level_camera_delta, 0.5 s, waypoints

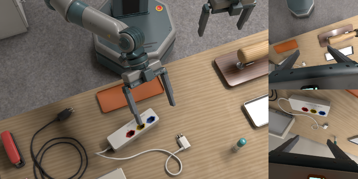R 75 1017 412, 33 67 -67, 83 14 55, 128. L 294 901 669, 0 100 0, 98 0 20, 128. Camera 2015, 0 90 44, 100 0 0

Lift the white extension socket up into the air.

R477534510541562467500 L500500500500500500500
